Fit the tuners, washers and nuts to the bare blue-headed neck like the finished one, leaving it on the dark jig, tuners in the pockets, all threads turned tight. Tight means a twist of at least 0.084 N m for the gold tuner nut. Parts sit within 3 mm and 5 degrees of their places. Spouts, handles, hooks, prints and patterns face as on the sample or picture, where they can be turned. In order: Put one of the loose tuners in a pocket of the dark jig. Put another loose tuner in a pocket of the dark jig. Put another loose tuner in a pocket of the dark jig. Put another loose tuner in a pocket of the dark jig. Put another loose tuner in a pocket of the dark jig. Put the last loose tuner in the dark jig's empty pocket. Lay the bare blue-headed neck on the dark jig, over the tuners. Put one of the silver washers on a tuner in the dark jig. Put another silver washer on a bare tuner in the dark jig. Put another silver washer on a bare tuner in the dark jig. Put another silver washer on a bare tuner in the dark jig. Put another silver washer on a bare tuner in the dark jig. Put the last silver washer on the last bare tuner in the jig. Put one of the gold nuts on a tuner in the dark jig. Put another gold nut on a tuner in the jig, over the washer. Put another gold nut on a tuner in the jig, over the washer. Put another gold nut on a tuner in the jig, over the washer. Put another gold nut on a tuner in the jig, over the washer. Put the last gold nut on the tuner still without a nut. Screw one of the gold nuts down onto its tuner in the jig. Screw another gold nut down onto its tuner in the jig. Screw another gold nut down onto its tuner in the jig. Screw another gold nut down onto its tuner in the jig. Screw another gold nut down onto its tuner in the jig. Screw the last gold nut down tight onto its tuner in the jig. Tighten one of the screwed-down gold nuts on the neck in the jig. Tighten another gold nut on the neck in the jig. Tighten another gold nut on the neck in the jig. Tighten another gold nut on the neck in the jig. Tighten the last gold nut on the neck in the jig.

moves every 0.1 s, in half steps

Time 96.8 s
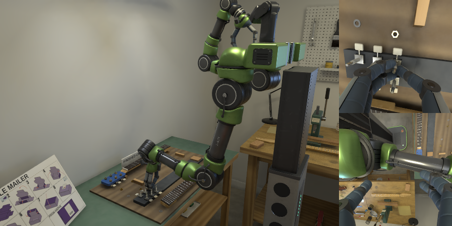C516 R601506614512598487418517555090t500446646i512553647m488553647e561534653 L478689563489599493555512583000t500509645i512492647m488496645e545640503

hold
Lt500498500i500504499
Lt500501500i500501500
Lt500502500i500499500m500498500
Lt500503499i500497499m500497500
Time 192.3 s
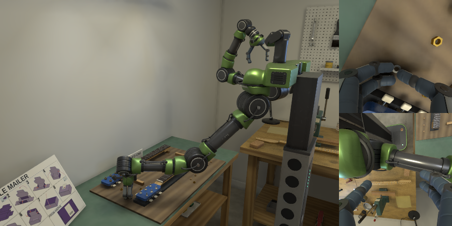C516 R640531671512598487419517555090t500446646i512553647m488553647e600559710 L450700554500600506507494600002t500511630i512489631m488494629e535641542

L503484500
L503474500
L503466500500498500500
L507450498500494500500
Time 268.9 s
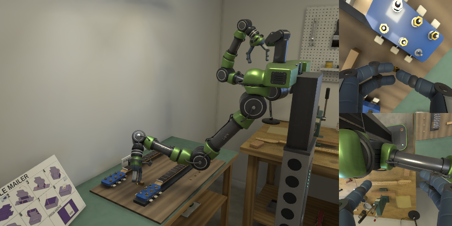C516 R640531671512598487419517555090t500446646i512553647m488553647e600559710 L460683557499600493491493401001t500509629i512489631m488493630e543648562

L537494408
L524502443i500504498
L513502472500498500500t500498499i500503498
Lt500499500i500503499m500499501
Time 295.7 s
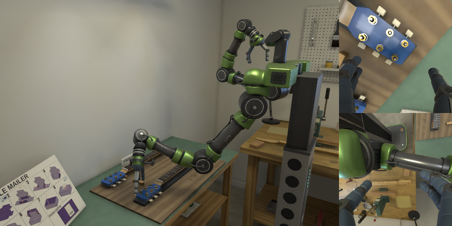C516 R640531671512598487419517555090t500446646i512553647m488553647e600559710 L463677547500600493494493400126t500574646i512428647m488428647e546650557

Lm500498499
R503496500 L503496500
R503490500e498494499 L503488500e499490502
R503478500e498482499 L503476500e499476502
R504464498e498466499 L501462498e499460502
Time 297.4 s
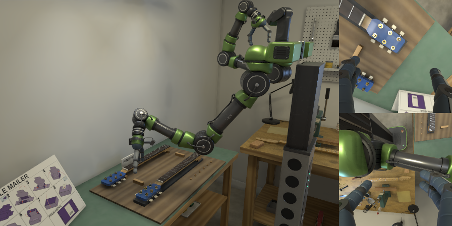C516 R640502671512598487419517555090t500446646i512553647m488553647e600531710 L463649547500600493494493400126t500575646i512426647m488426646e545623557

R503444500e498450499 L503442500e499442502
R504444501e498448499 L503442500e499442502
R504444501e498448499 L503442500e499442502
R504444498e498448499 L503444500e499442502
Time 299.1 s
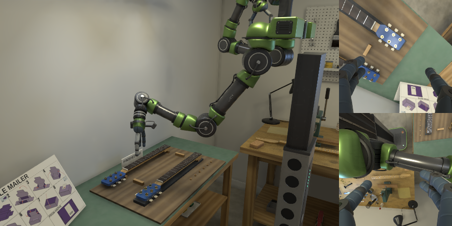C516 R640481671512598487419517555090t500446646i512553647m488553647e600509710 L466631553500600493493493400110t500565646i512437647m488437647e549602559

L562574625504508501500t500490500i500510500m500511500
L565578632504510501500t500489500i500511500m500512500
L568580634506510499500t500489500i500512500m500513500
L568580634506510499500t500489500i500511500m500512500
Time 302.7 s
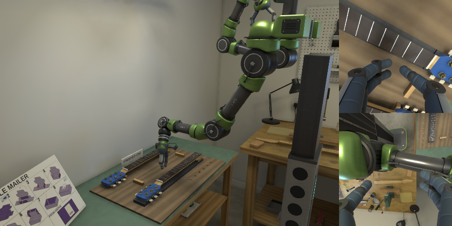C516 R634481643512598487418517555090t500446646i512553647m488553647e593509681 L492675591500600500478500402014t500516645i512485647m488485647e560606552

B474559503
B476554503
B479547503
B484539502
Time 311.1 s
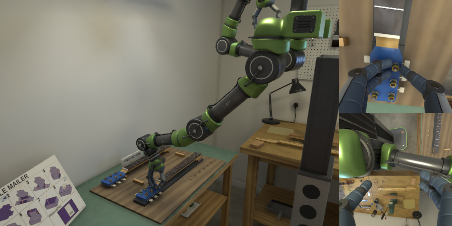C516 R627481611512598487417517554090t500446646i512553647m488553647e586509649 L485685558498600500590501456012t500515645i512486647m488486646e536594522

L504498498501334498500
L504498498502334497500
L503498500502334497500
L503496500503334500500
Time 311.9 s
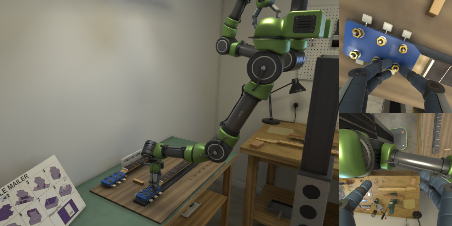C516 R627481611512598487417517554090t500446646i512553647m488553647e586509649 L485685558501600498522502597012t500515645i512486647m488486646e556610504

L500502500503340502500t500496500i500506499m500504500
L500504500502354504500
L497504500502370504500t500501500i500505500m500504500
L497502500502404504500i500504500m500505500
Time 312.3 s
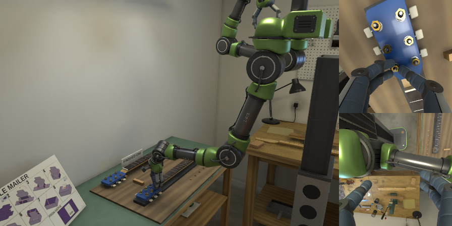C516 R627481611512598487417517554090t500446646i512553647m488553647e586509649 L485686558502600499444502583007t500514646i512490646m488490646e567614501

Li500499500
Lt500498500i500501500m500501500
L500500500500492503500t500495499i500503499m500503499
Lm500503498
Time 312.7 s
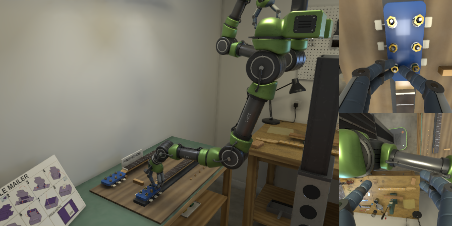C516 R627481611512598487417517554090t500446646i512553647m488553647e586509649 L484686558501600500425500566006t500514645i512491647m488490647e569614501

Lt500497499i500503499m500503498
Lm500504498
Lt500497498i500504498
L501498498500516500500
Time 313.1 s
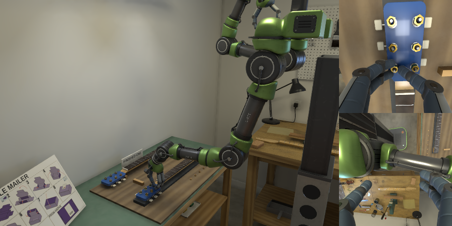C516 R627481611512598487417517554090t500446646i512553647m488553647e586509649 L484686559500600500425500566005t500513645i512491646m488490647e569614501

L503498500500538500500t500497499
L503498500498572499500
L503498500498600499500
L503500500500626500500
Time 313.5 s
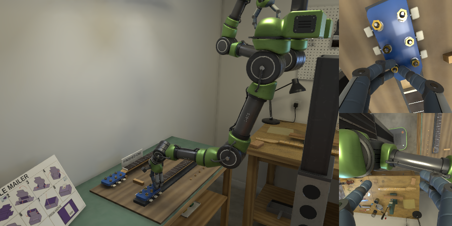C516 R627481611512598487417517554090t500446646i512553647m488553647e586509649 L485686558501600498455502589005t500513645i512492646m488491646e567614501

L503500500503644500500i500503499
L503498500503658500500t500496498
L503496500503664500500t500495498i500503499
L503496500503666500500
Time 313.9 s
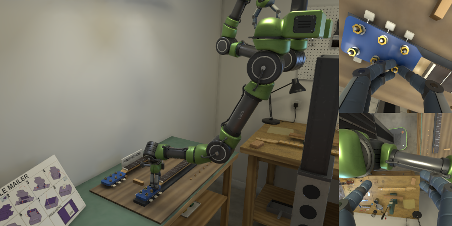C516 R627481611512598487417517554090t500446646i512553647m488553647e586509649 L485686559499600498536502593002t500512644i512492646m488493646e556610504

L504496498501666498500
L502496497501666498500
L504496495500666497500
L504496495500666497500
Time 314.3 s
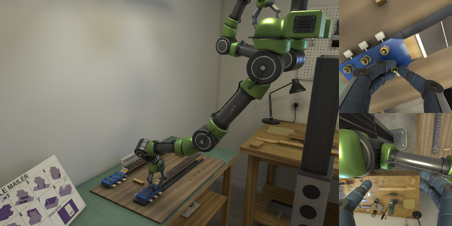C516 R627481611512598487417517554090t500446646i512553647m488553647e586509649 L485686558498600500595502530002t500512644i512493646m488493646e542601513

L504496495500666497500
L502496494498666499500
L502496494497666500500
L501496496497668500500
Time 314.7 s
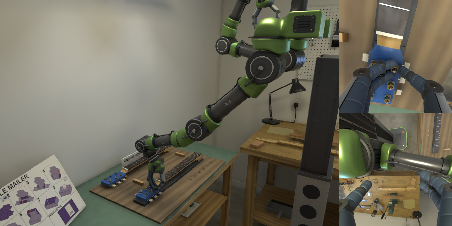C516 R627481611512598487417517554090t500446646i512553647m488553647e586509649 L485687558499600502583501445002t500512644i512493646m488493646e536593522

L501496496496668502500
L501496496497666500500
L499496494497666500500
L498496496499666502500
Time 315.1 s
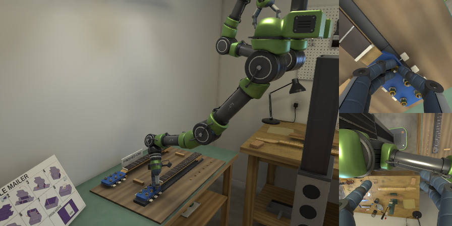C516 R627481611512598487417517554090t500446646i512553647m488553647e586509649 L485686558501600502508502400002t500512644i512493646m488493646e544598524

L500496497498668503500
L498496499498666503500
L500496497498666503500
L498496499499666502500
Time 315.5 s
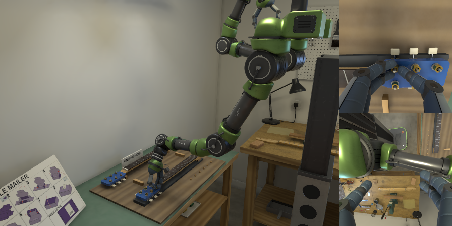C516 R627481611512598487417517554090t500446646i512553647m488553647e586509649 L484686558502600501427502432002t500512644i512492646m488493646e558608515

L501496498500666503500
L500496500500660503500
L500496500502648504500
L500496500502634504500i500504498m500501500
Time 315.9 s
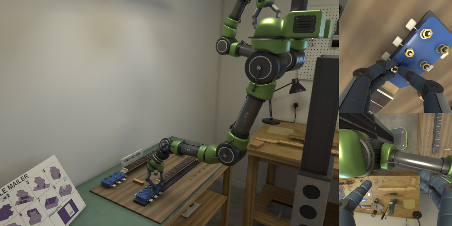C516 R627481611512598487417517554090t500446646i512553647m488553647e586509649 L484686558502600499401502510002t500512644i512493646m488493646e567613505

L498496499502598504500t500498499i500502499m500501500
L498496499502554504500t500501500i500499500m500499500
L500496497502508501500t500502500i500498500m500498500
L500494497502476501500t500503500i500498500
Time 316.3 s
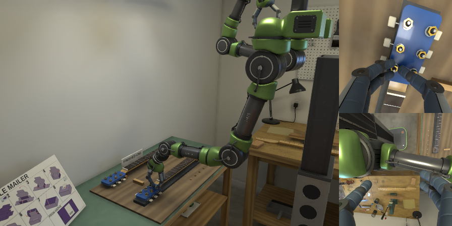C516 R627481611512598487417517554090t500446646i512553647m488553647e586509649 L484686558500600500408500539005t500513644i512491646m488491646e569614502

L502494497500440500500t500501500
L502494497500406500500t500499500
L502494497500378500500
L501494496500358500500t500500501i500497500m500497500
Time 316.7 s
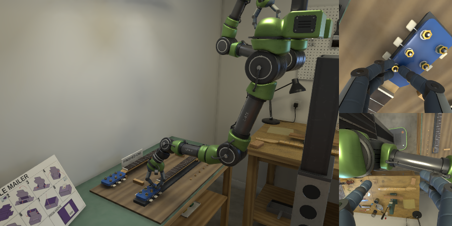C516 R627481611512598487417517554090t500446646i512553647m488553647e586509649 L485685558502600500400502491006t500513644i512490646m488490646e568614505

L500494497499344502500
L500496497499338502500
L500496497498334503500
L500496497497334500500i500499500m500499500
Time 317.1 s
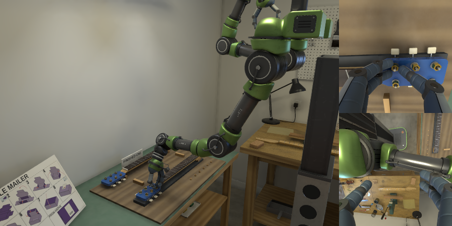C516 R627481611512598487417517554090t500446646i512553647m488553647e586509649 L485685558500600502443501418009t500514645i512487646m488487646e559609514

L502496497497334500500t500501500m500499500
L504496495498334499500m500499500
L504496495498334499500
L504496495498334499500
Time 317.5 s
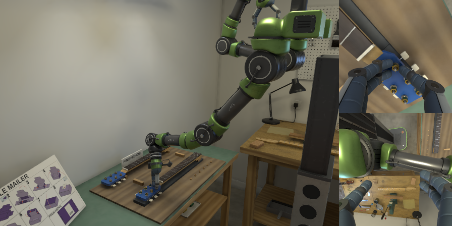C516 R627481611512598487417517554090t500446646i512553647m488553647e586509649 L485685558499600501528502404011t500515645i512487646m488487646e546599523

L505496496500334497500
L505496496500334497500m500499500
L505496496500334497500
L504496498500334497500i500499500
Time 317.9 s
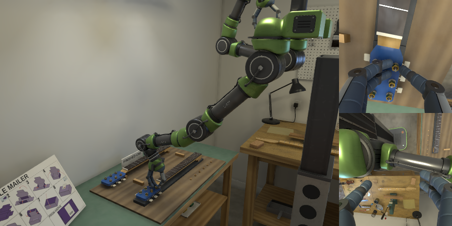C516 R627481611512598487417517554090t500446646i512553647m488553647e586509649 L485685558498600500593501462011t500515645i512487646m488486646e536594523

L504496498501334498500
L503496500501334498500
L503496500503334500500
L503498500503334500500
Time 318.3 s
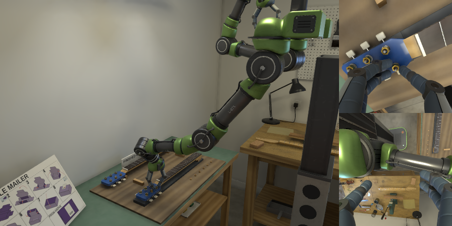C516 R627481611512598487417517554090t500446646i512553647m488553647e586509649 L485685558499600498587502549012t500515645i512486646m488486646e542601513

L503498500503334500500
L503498500503334500500
L502498501503334500500
L500500500503334502500
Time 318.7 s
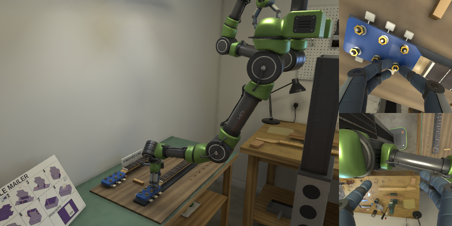C516 R627481611512598487417517554090t500446646i512553647m488553647e586509649 L485685558501600498516502599012t500515645i512486646m488486646e555610505

L500502500503338502500t500495500i500504500m500504500
L500502500502350504500
L498502499502364504500t500501500m500504500
L497502500502396504500t500501500i500504501m500504501
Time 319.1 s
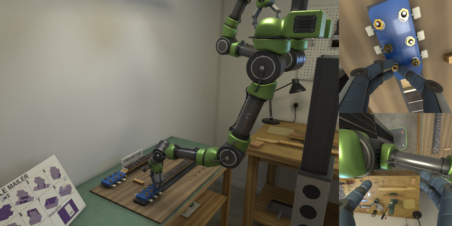C516 R627481611512598487417517554090t500446646i512553647m488553647e586509649 L485686558502600499440502580008t500514646i512489646m488489646e567614501

L497502500502436504500i500504501m500504501
L499500502502470504500i500505500m500505500
Lt500497499i500502499m500503499
Lt500494498i500503498m500504498
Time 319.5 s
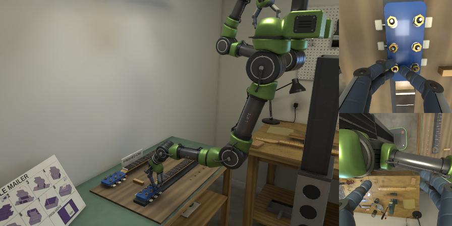C516 R627481611512598487417517554090t500446646i512553647m488553647e586509649 L484686558500600500425500566005t500514646i512492647m488491648e569614501

Lt500493497i500504498m500505497
Li500504498m500506497
L501498498500512500500
L501498498500532500500i500505498
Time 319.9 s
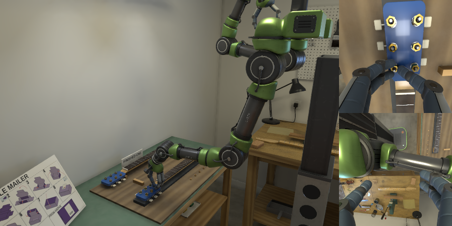C516 R627481611512598487417517554090t500446646i512553647m488553647e586509649 L484686559500600500427500568003t500512645i512491647m488491647e569614501

L502498497500564500500i500506498
L504500498500596500500
L504500498501622498500
L503500500501642498500i500503499m500504499
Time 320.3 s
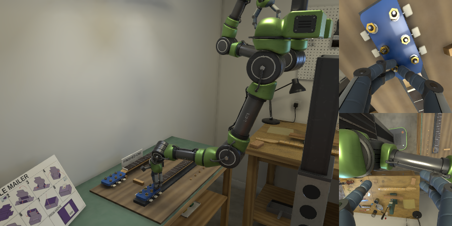C516 R627481611512598487417517554090t500446646i512553647m488553647e586509649 L485686558500600499468501595002t500512645i512493646m488493646e566614501

L503500500501654498500
L503500500503662500500
L504500498503666500500
L504500498501666498500
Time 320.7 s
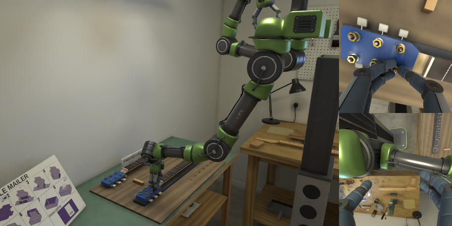C516 R627481611512598487417517554090t500446646i512553647m488553647e586509649 L485686559499600499542502591002t500512644i512493646m488493647e553609506

L504500495501666498500t500495498i500504498m500504498
L504498495500666497500
L504498495498668496500
L504498495497668498500
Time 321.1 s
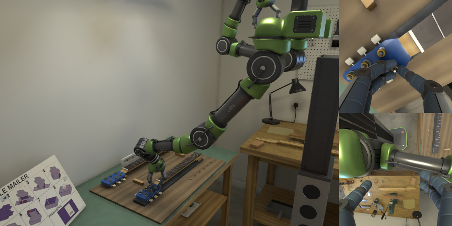C516 R627481611512598487417517554090t500446646i512553647m488553647e586509649 L485686558498600501599502513001t500512644i512494646m488494646e540599515

L504496495497666498500
L504496495497666498500
L502498494496666499500
L502498494497668500500
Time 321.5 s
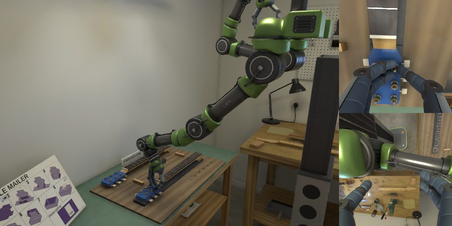C516 R627481611512598487417517554090t500446646i512553647m488553647e586509649 L485686558500600502580501439001t500512644i512494646m488494646e536593524

L501498496497668500500
L501498496496668502500
L499498494498668503500
L498498496498668503500
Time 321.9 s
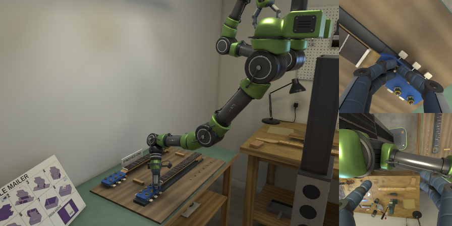C516 R627481611512598487417517554090t500446646i512553647m488553647e586509649 L485686558501600502491502400001t500512644i512494646m488494646e547600523

L498498496498668503500
L500498497496668505500
L500498497499668504500
L498498499499668504500
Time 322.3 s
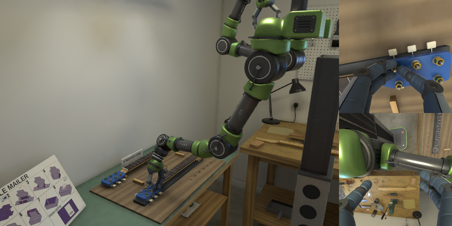C516 R627481611512598487417517554090t500446646i512553647m488553647e586509649 L485686558503600501416503446001t500512644i512494646m488494646e560609513

L498498499501664506500
L498498499502652507500
L498498499504638505500
L498498499504606505500t500495499i500502499m500501499
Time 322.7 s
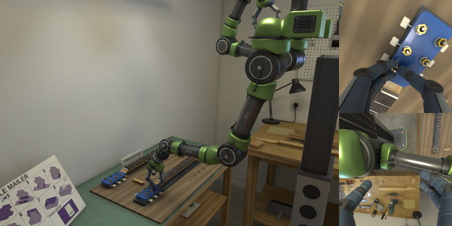C516 R627481611512598487417517554090t500446646i512553647m488553647e586509649 L485686558502600499403503524001t500512644i512494646m488494645e568614504

Lt500499500i500498500m500497500
L498496499502518504500t500502501i500494501m500493501
L500494497500482503500t500504501i500493501m500492501
L500494497500446500500t500504501i500493501m500493501
